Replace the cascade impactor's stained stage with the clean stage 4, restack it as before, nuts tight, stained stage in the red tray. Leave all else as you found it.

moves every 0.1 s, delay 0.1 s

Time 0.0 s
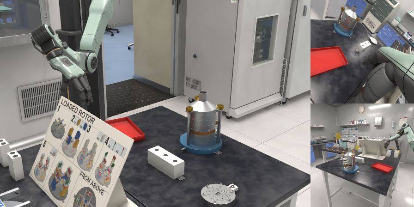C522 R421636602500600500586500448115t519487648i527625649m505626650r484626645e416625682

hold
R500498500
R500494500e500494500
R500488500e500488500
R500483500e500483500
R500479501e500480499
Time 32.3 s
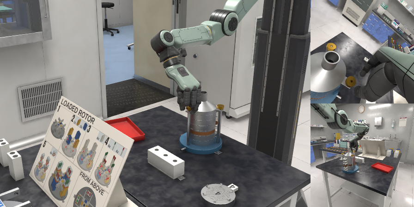C522 R528639580500600501564500423016t518532649i521581649m508552589r487548579e569575657

R512500512t501499500
R505501503t501499500
hold
hold
R491499493
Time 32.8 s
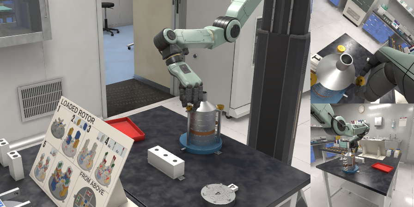C522 R531639586500600500564500423016t519531649i521581649m508552589r487548579e573583662

R482499490
R478499500
R482500513
R502500511
R525500504
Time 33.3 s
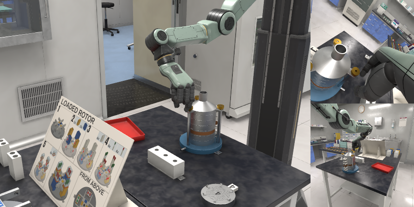C522 R522639586500600500564500423016t519531649i521581649m508552589r487548579e566574660

R524499515
R514499533i500497500
R517498512i501492500
R529499474i500489499
R514502468i500497500
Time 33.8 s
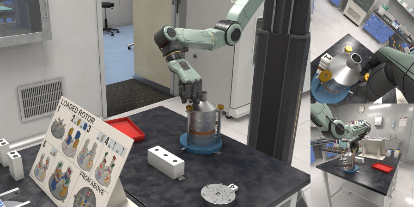C522 R532638593499600499563500423017t519531649i520583650m508552589r487548579e576588667

R486504485i500500499
R480502485i500501500
R490499471i500501500
R490499480t497506499
R475500516t500507499
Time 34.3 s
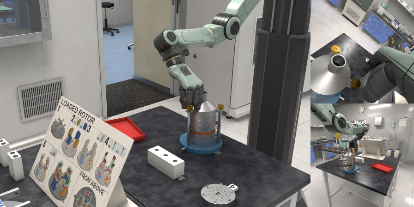C522 R531639580500600500563500423021t518526649i520581650m508552589r487548579e571577657

R475500535t501502500
R502499524t501500500
R522499513
R518500523
R512500526i501492499
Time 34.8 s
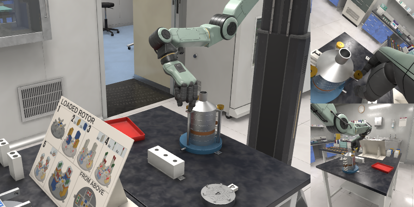C522 R528638588500600499563499423019t519532649i519588651m508552589r487548579e572582662

R521499495i501489499
R525500468i500493499
R503502474i500499500
R482503486i500502500
R484501479
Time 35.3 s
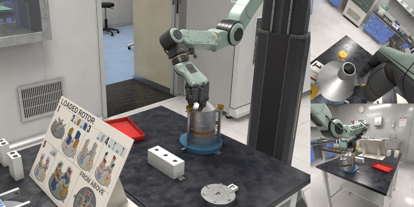C522 R535638586500600500564500423016t522531649i520579650m508552589r487548579e577586662

R494500468t497503499
R492500485t498507499
R485500515t501505499
R493500527t501501500
R509499523
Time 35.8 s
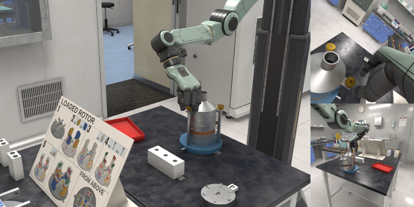C522 R528639580500600501564500423016t519532648i521581650m508552589r487548579e569575657

R513500512
R506501503t500499500
hold
hold
hold
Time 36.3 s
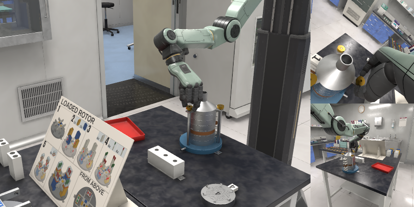C522 R531639586500600500564500423016t519531648i521581650m508552589r487548579e573583662

Rt500504500i500496500
hold
Rt500504500i500496500
Rt500503500i500501500
R501500500t500503500i500501500
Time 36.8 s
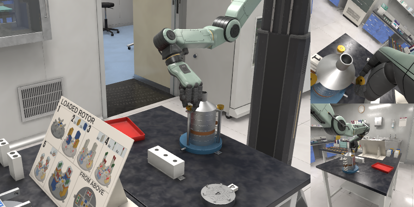C522 R531639586500600500564500423011t519535648i521578650m508552589r487548579e573583662

Rt500501500i500497500
Rt500507498i501489497m500500498r500500498
Rt502515496i503482495m500500496r500500496
Rt502519494i503481494
Rm500500496r500500496
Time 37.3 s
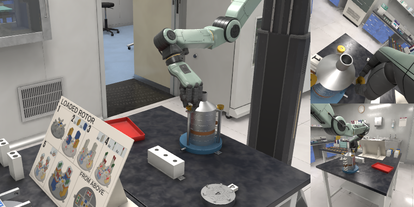C522 R531639586500600500564500423008t519537648i521576650m508553587r487549577e574583662

Rt502519494i502482494m500500496r500500497
Ri503481494m500500496r500500497
R500499500m500500496r500501497
hold
R500499500m500500496r500501497
